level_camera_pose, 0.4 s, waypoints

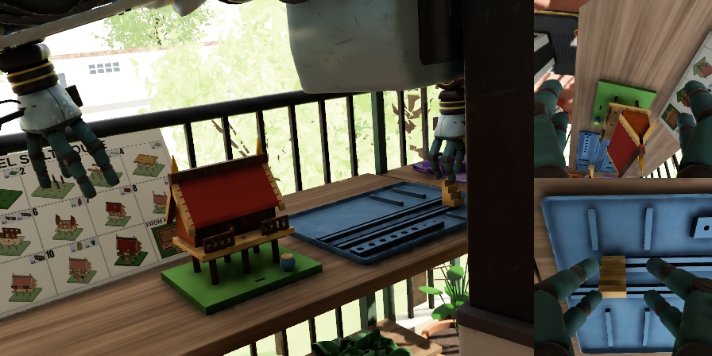R 397 300 1152, -1 100 0, -85 -1 -53, 44, tips 19 -30 131, 19 30 131, -19 30 131, -19 -30 131. L -288 140 718, 14 98 16, -73 0 68, 112, tips 19 66 131, 19 -66 131, -19 -66 131, -19 66 131. Base. Camera 398, -2 23 97, 99 11 0
R599575538499600500415499447044t500500500i500500500m500500500r500500500 L428535430514598516427500568112t500500500i500500500m500500500r500500500 B500500500

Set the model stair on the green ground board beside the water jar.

R602576541499600501416500446044r500501500 L428535429514598516426500567111i500501500m500501500r500501500
